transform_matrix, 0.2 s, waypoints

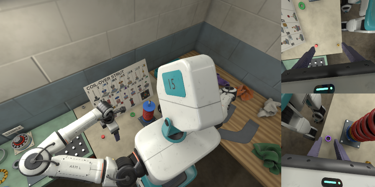R 274 -181 845, -10 41 -91, 97 25 0, 47. L 309 207 1027, 0 0 -100, -99 -10 0, 106. Base. Camera -60 246 1856, 52 -31 -80, -50 -87 2
right matrix: -0.227 0.969 -0.101 0.274 0.879 0.248 0.407 -0.181 0.419 0.004 -0.908 0.845; gripper: 0.047
left matrix: 0.101 -0.995 -0.004 0.309 -0.995 -0.101 -0.004 0.207 0.004 0.004 -1.000 1.027; gripper: 0.106
base: 0.000 0.000 0.000

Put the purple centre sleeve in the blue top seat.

right matrix: -0.215 0.971 -0.100 0.273 0.879 0.237 0.414 -0.175 0.425 0.001 -0.905 0.839
left matrix: 0.104 -0.995 0.002 0.310 -0.995 -0.104 -0.003 0.206 0.003 -0.002 -1.000 1.027
base: -0.001 0.000 0.000
